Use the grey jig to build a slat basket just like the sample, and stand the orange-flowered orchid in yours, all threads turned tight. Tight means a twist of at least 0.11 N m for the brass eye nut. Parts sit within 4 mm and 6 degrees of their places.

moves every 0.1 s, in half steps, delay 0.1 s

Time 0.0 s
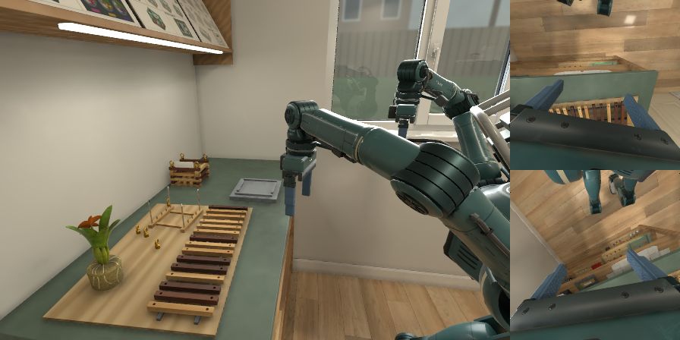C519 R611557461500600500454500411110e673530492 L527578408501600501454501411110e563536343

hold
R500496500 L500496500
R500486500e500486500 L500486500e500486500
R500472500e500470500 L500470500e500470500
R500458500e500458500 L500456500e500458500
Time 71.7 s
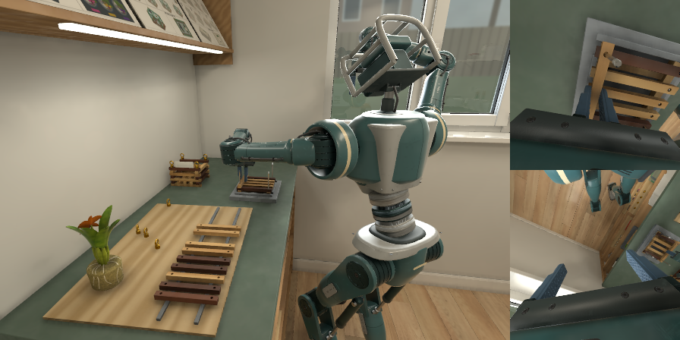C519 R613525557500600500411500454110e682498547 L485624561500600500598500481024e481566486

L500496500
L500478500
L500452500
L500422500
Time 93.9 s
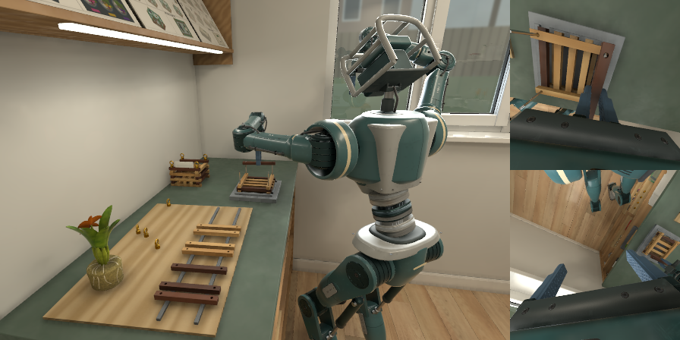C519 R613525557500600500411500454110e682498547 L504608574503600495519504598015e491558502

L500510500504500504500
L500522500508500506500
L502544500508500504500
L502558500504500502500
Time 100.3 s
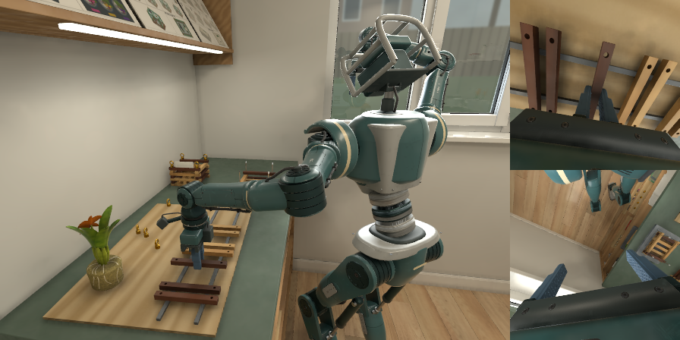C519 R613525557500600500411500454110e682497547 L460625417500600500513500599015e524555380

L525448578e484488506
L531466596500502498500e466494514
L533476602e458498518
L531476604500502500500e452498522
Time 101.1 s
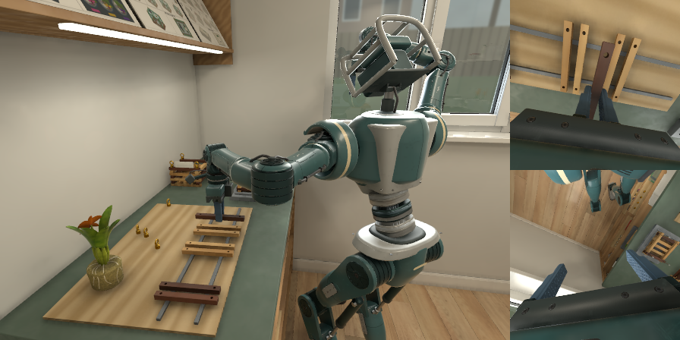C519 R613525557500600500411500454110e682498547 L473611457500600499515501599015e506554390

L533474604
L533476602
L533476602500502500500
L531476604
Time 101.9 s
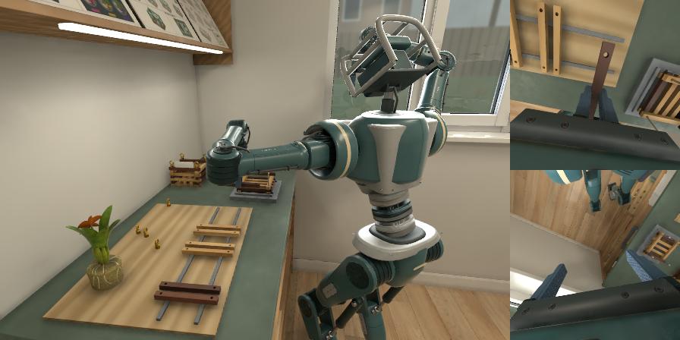C519 R613525557500600500411500454110e682498547 L486602501500600500517500599015e478556427

Re502498502 L533490604500502500500e471496614
L533496606500502500500
L533500604
L531502598
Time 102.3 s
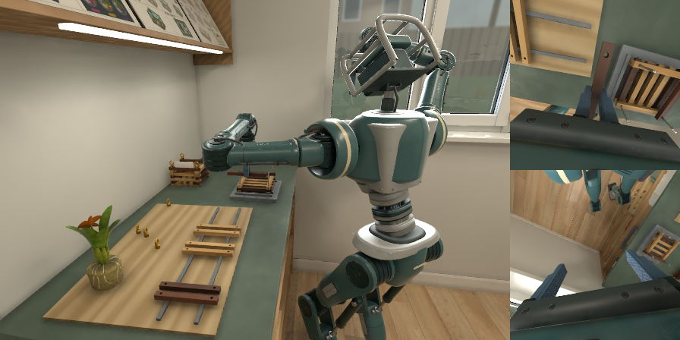C519 R613525557500600500411500454110e682497547 L493601523500600499518501598015e473556452

L525502580502502500500
L518502556
L510500528
L502500510
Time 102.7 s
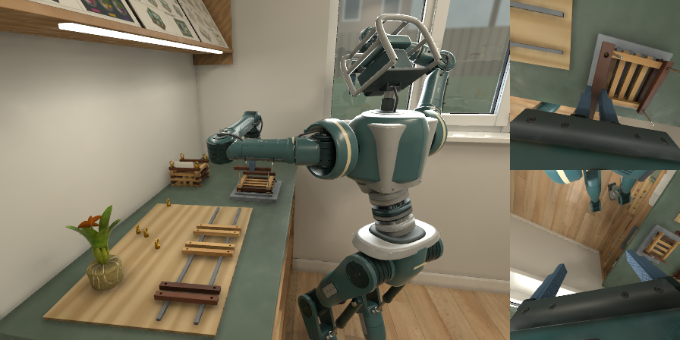C519 R613525557500600500411500454110e682497547 L497601536500600500519500598015e474557465

hold
hold
L502502514
L506504530498500500500
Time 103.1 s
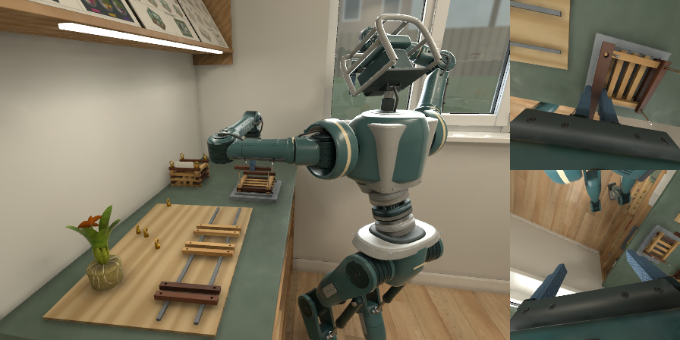C519 R613525557500600500411500454110e682497547 L497601537500600500519500598015e474557466

L506506532496500498500
L504508522
L500510510498500498500
L500510504498500498500
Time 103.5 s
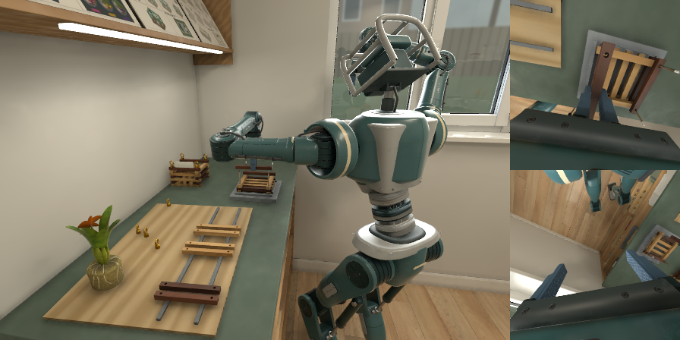C519 R613525557500600500411500454110e682497547 L498603542502600498519502598015e476557472

L500512500496500498500
L500514500496500498500
L498512500
L498512502
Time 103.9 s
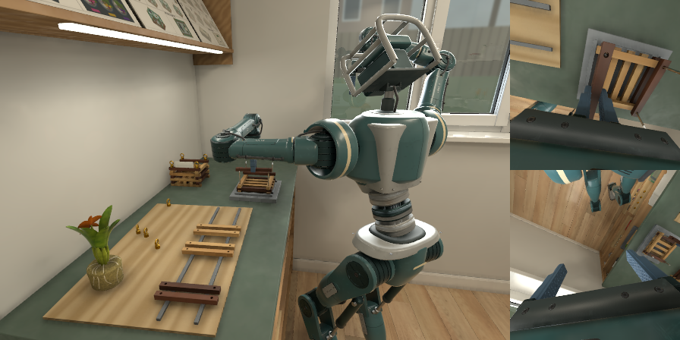C519 R613525557500600500411500454110e682497547 L498605542503600496519504598015e476558472

L500512502
L500512500
L500508500
hold
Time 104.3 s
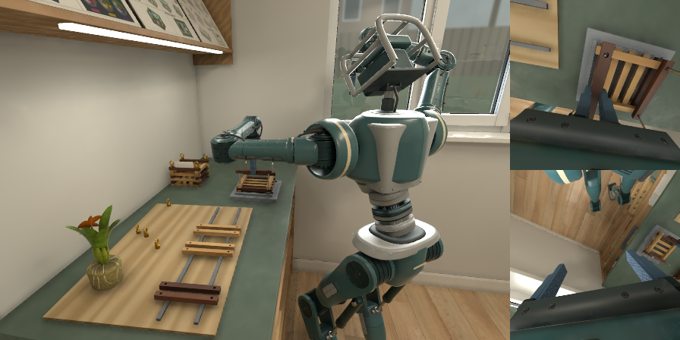C519 R613525557500600500411500454110e682497547 L498608542503600496519504598015e476559472

hold
L500510500502500502500
L500522498506500504500
L500544498506500504500e496506484
L500558500504500502500e498512490
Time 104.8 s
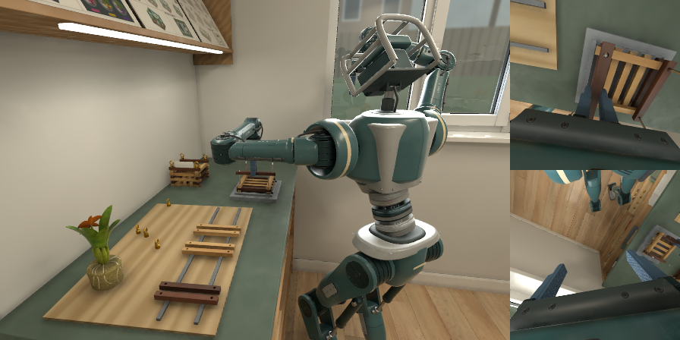C519 R613525557500600500411500454110e682498547 L498611542501600498519502598015e475560471

L500552500504500502500
L500536500502500500510
L500518500500500500507
hold
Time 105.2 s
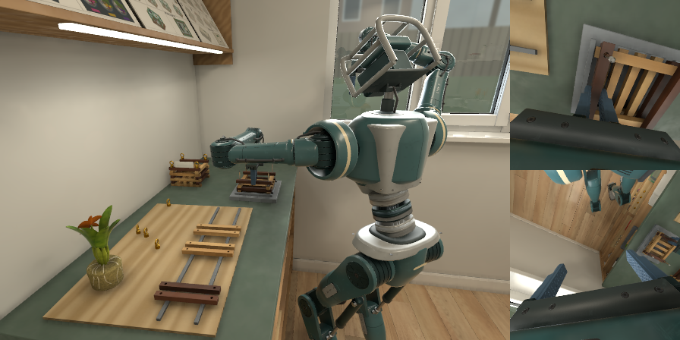C519 R613525557500600500411500454110e682498547 L498620542500600500519500598023e475563470

hold
L500496500
L500480500
L500458500
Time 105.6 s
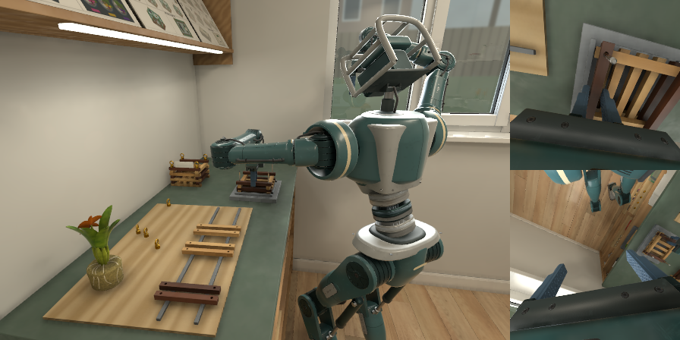C519 R613525557500600500411500454110e682498547 L498620542500600500519500598022e475562470

L500428500
L498412494
L488426462
L478456428
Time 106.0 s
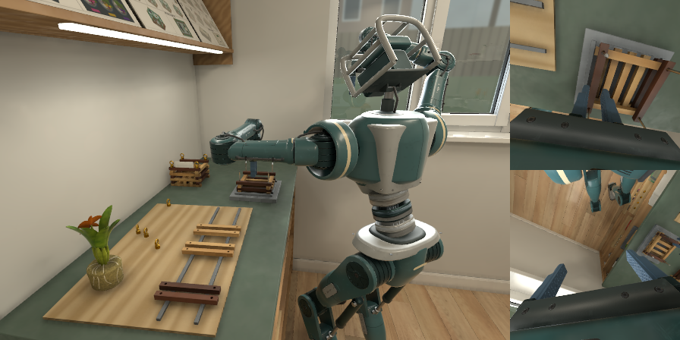C519 R613525557500600500411500454110e682498547 L498605541500600500519500598022e475557468

L469482406500498500500
L467498400
L467508398500498500500
L465512398
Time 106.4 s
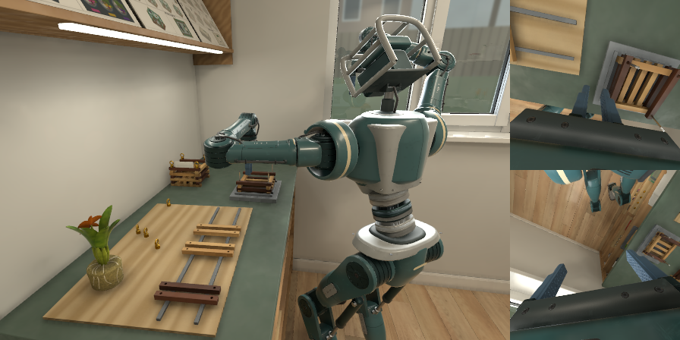C519 R613525557500600500411500454110e682498547 L492602521500600500518500598022e474557446

L465514396498498500500
L465516396
L467518398
L465516398500498500500
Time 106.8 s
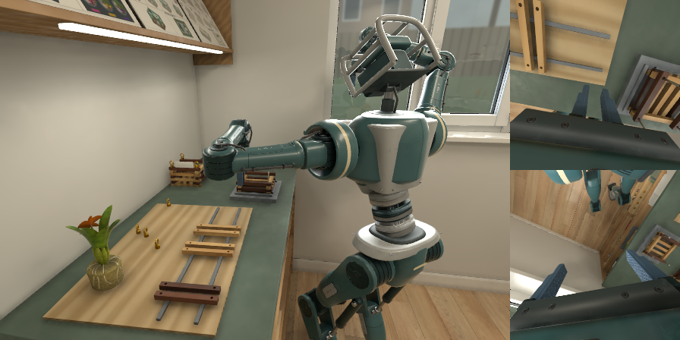C519 R613525557500600500411500454110e682498547 L484605500500600500517500599022e480556422

L465516398
L467518398500498498500
L467518398498498498500e563494416
L467516398498498500500e567498424
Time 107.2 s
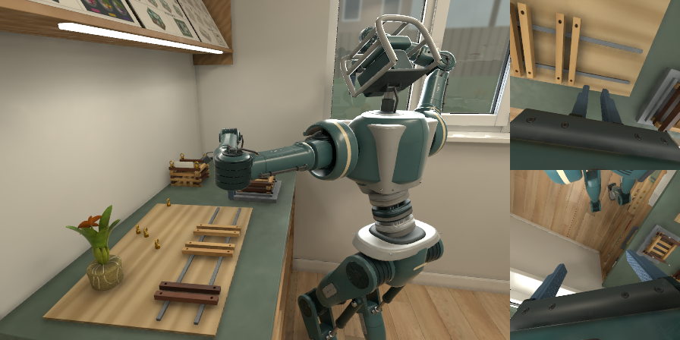C519 R613525557500600500411500454110e682498547 L477608478500600500516499599022e493554402

L465516398500498500500e570500432
L465518398500498500500
L465522400500498500500
L467526400498498500500
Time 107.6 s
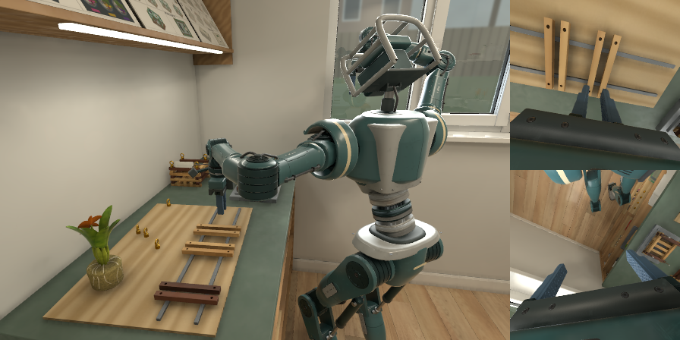C519 R613525557500600500411500454110e682497547 L470612456500600501514499599022e507553389

L469532404
L471538412500498500500e540502478
L478542436e526506486
L486538462500498502500e512506494
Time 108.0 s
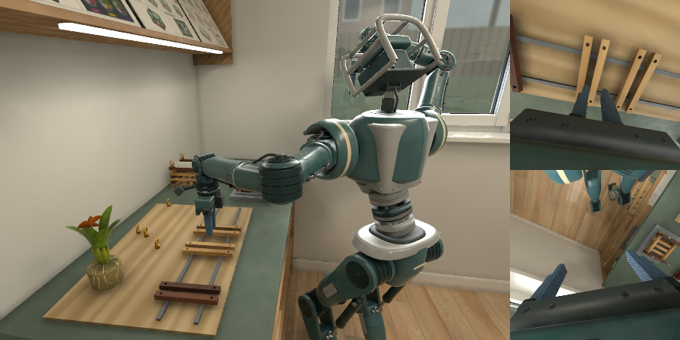C519 R613525557500600500411500454110e682497547 L464619437501600500513500599022e516553384

L494522484e502504500
L498506496
hold
hold
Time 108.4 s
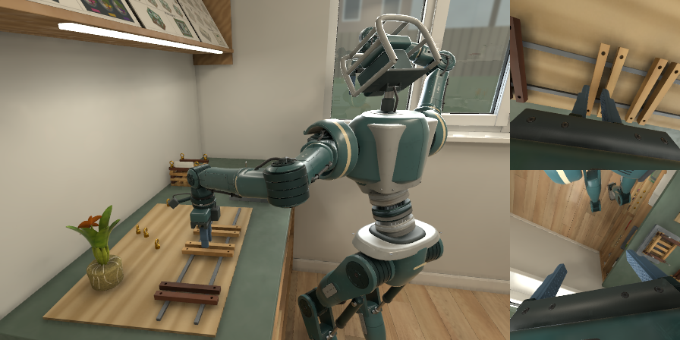C519 R613525557500600500411500454110e682498547 L463623434500600500512500599022e517553383

L502520500
L502538500
L500544500
L500538500500502500500
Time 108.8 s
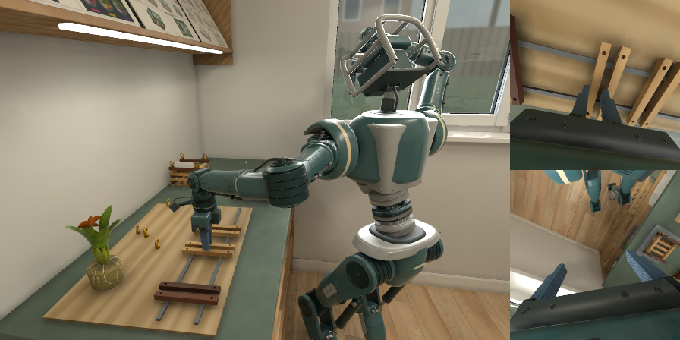C519 R613525557500600500411500454110e682498547 L463628434500600500512500599022e515553384

L500524500
L500508500500500500500
hold
L500500500500500500478
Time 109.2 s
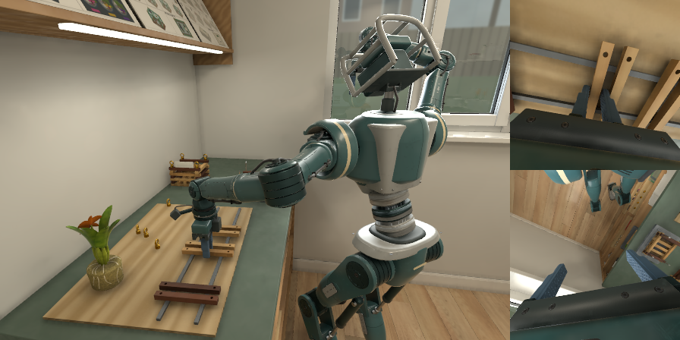C519 R613525557500600500411500454110e682498547 L463632434500600500513500599022e514554384

hold
hold
hold
L500496500
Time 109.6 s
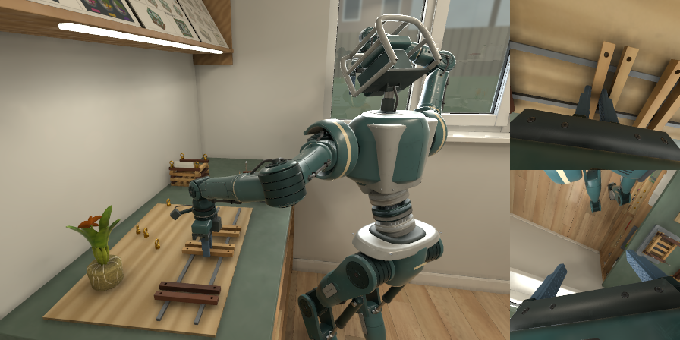C519 R613525557500600500411500454110e682498547 L463632434500600500513500599015e514554384

L500480500e508506496
L500460504
L504440526500510500500
L508432552500520500500
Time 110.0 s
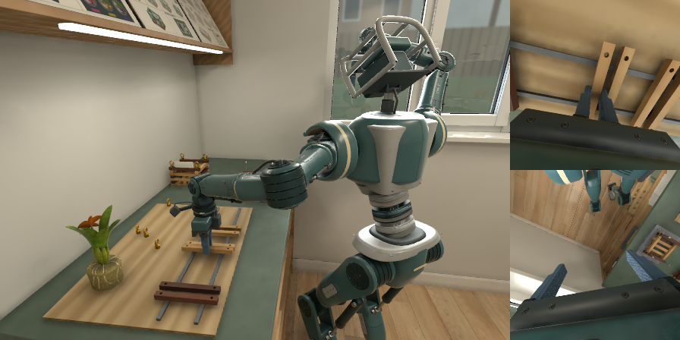C519 R613525557500600500411500454110e682498547 L463627435500600500513500599015e515553384

L511446578500528500500
L511462594500534500500e442504536
L513472600500536498500e434508544
L513472602500536500500e432512550
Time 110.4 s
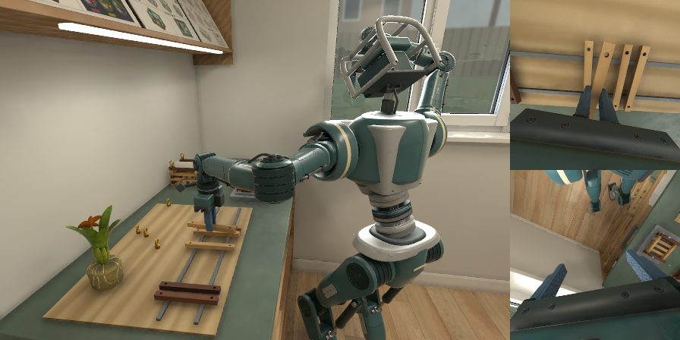C519 R613525557500600500411500454110e682498547 L465616451500600500535500594015e505553390

L513472602500538500500
L513472602500538500500
L513474600500536500500
L513472600500536500500
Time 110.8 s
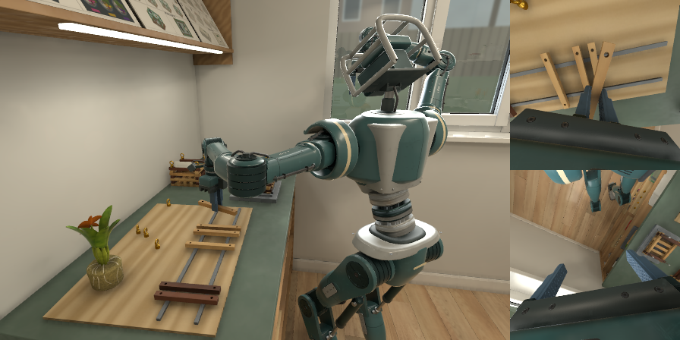C519 R613525557500600500411500454110e682498547 L468610473500600500559500581015e491555404

L513472600500538500500
L513472602502538500500
L513474602502536500500
L513474600500536500500
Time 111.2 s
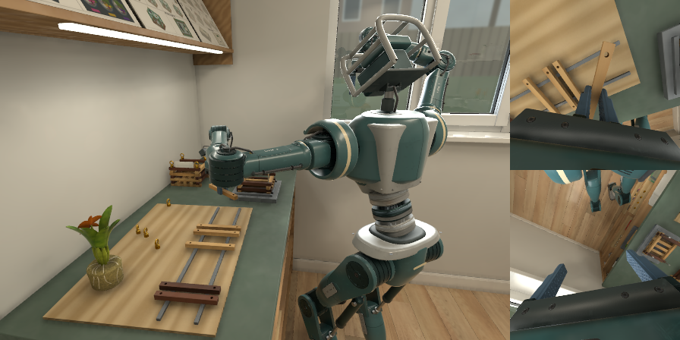C519 R613525557500600500411500454110e682497547 L471605494500600500578500562015e480556422

L513478600500536500500
L515484602500536500500
L515490602500536502500
Re500500498 L513492600502538502500e491494598
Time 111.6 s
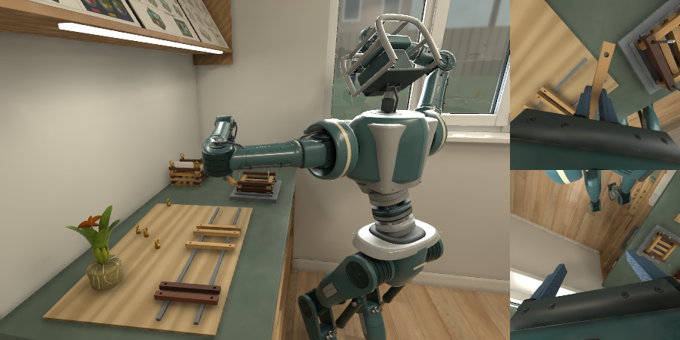C519 R613525557500600500411500454110e682497547 L473601515501600499592500539015e474557444

L513496600502538500500e497494596
L513500602500536500500e505494598
L513502602500536500500
L513500602502536500500
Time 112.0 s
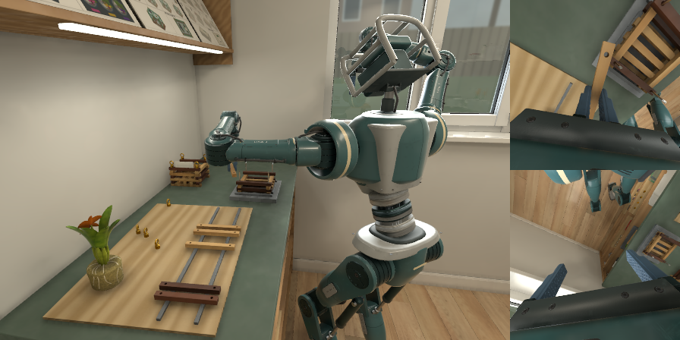C519 R613525557500600500411500454110e682497547 L476600537500600499599500513015e474555465

L513500598502536500500
L513502594500536502500
L509502576500528502500
L506500554502520500500
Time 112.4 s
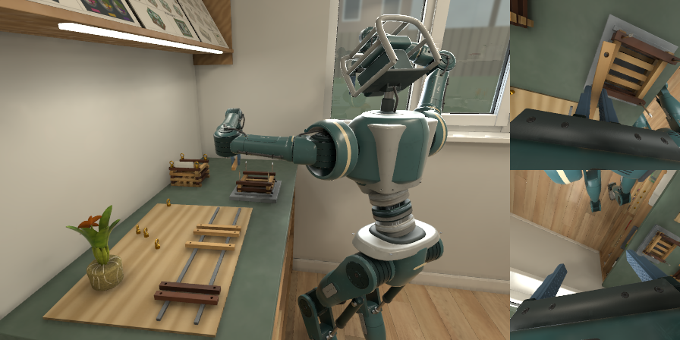C519 R613525557500600500411500454110e682497547 L479601557500600499599500487015e480555485

L502500526502510500500
L500500508
hold
L500500500
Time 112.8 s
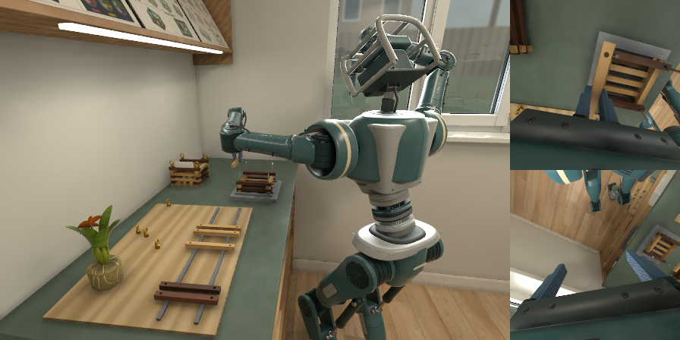C519 R613525557500600500411500454110e682497547 L479601562500600500598500481015e482555488

L502500500
L516504496
L530510494498500498500
L530510494
L520508496496500498500
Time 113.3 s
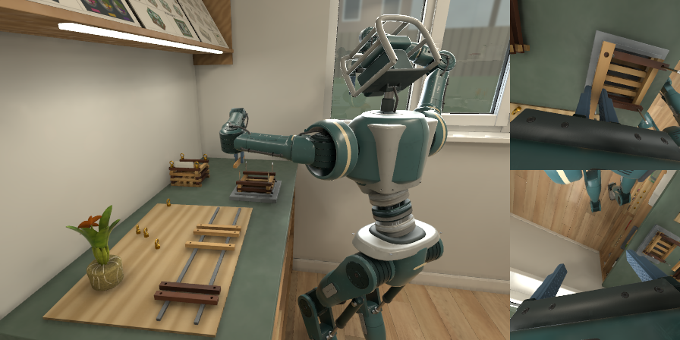C519 R613525557500600500411500454110e682497547 L483602561501600499598499481015e481555487

L510508498496500498500
L504512498496500496500
L500514500496500496500
L498514500
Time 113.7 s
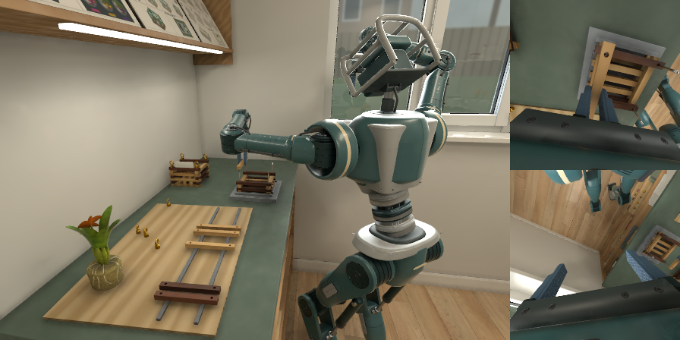C519 R613525557500600500411500454110e682497547 L485604561503600496598497481015e482556488

L500512502498500500500
L498510502
L498512502
L500514502
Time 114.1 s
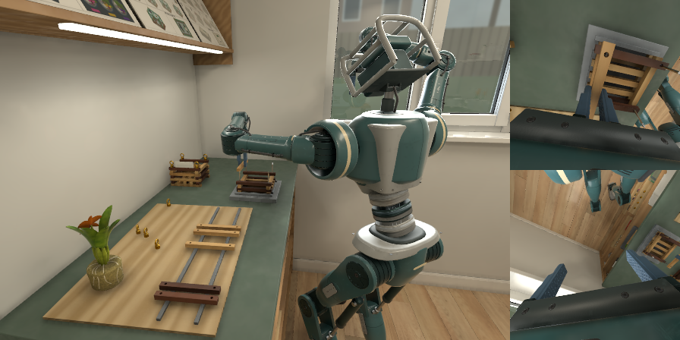C519 R613525557500600500411500454110e682497547 L485606561503600495598496481015e482557489

hold
hold
L498502502
hold
hold
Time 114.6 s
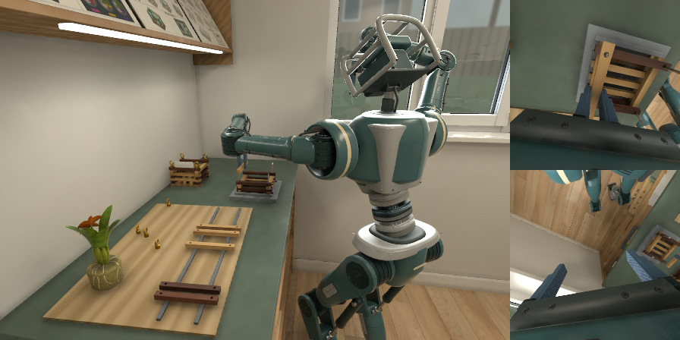C519 R614525557500600500411500454110e682497547 L485608561503600495598496481015e482558489

L500508500504500502500
L500516500506500504500
L500532500506500504500
L500542500506500504500
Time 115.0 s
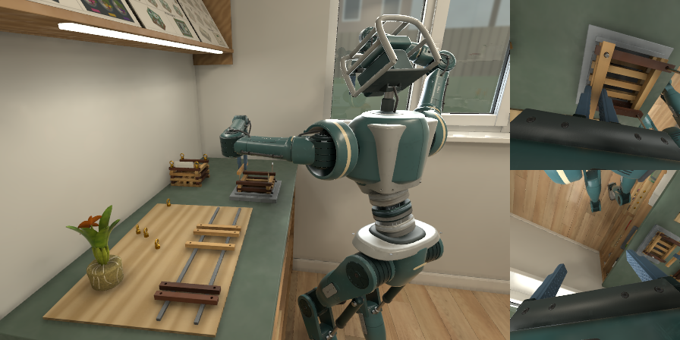C519 R613525557500600500411500454110e682497547 L485611561501600498598499481015e481559487

L500540500
L500528500502500500510
L500514500500500500509
hold
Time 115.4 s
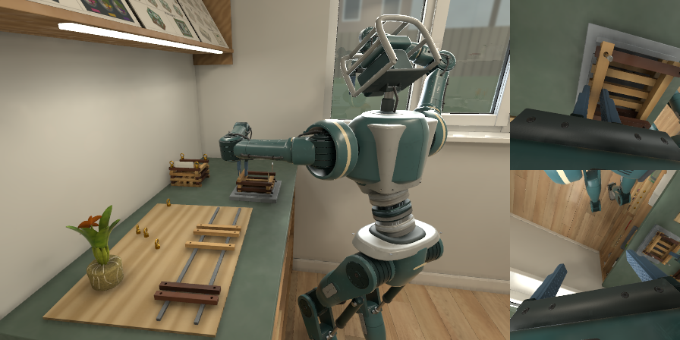C519 R613525557500600500411500454110e682497547 L485617561500600500598500481025e481562486

hold
L500496500
L500478500
L500456498
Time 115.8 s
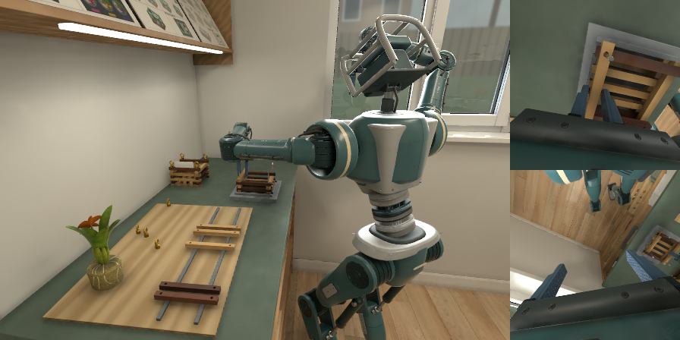C519 R613525557500600500411500454110e682497547 L485616561500600500598500481024e481561486

L498430490500496500500
L496418474500490500500
L490442444500478500500
L485480416500468500500
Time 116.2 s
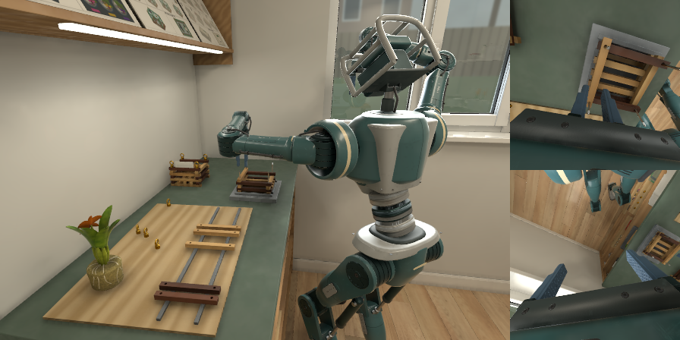C519 R614525557500600500411500454110e682497547 L484602555500600500599500489024e478556481

L481500404500462500500
L481502402500460498500
L481504402500460498500
L481506402498462500500
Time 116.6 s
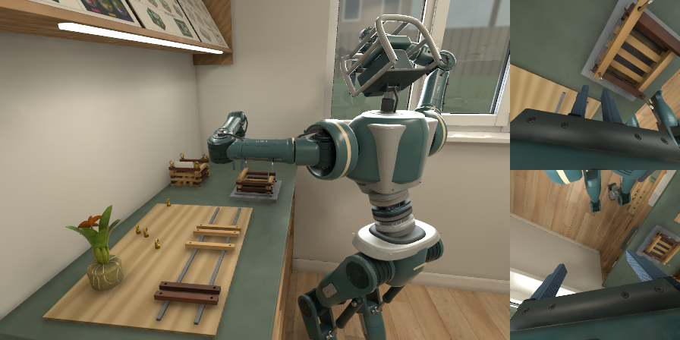C519 R613525557500600500411500454110e682497547 L480602535500600501599500517024e474557460

L483508402498462500500
L483510402500462498500
L481514402500462498500
L481516402498462500500
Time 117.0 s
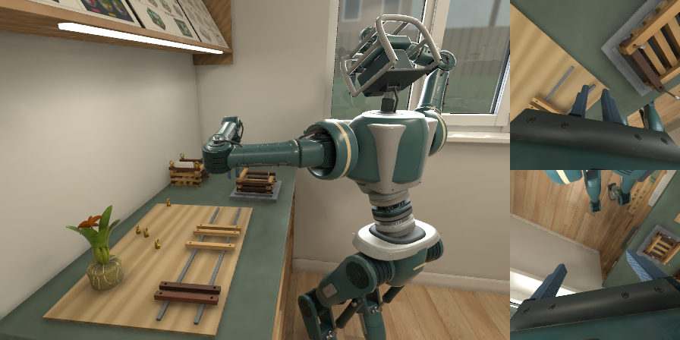C519 R613525557500600500411500454110e682498547 L477604514500600501590500544024e475557439

L481516402498462500500
L481516402500462500500
L481516402500462500500
L483516404500462500500
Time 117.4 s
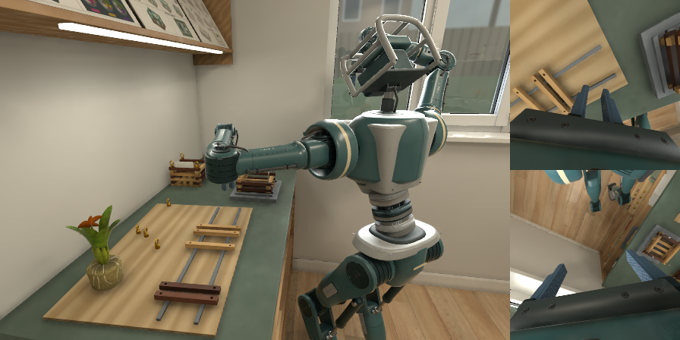C519 R613525557500600500411500454110e682497547 L473607493500600500574500567024e481556418

L483516404500462498500e549494416
L483516402498462498500e553498420
L481516402500462500500e558500428
L481516404500462500500e562494432
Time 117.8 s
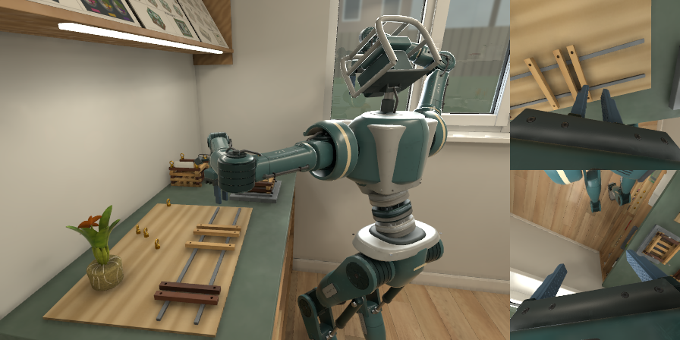C519 R613525557500600500411500454110e682497547 L469610473500600500553500585024e493555401

L481522402500462500500
L481526402498462500500
L481532404498462500500
L483538410500464500500e556496460
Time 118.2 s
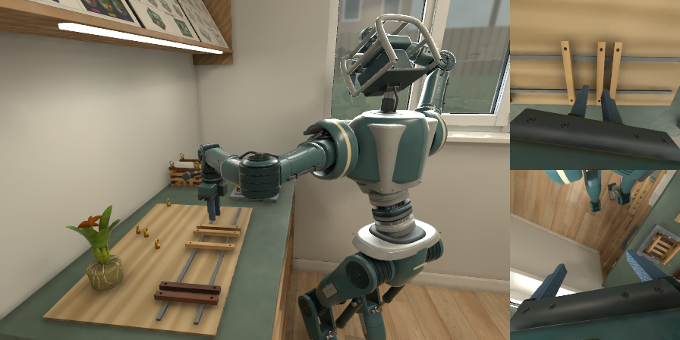C519 R613525557500600500411500454110e682497547 L465616452500600500527500596024e506552390

L488542432500472500500e538500476
L492538458500484500500e520500488
L496524480498494500500e506502496
hold
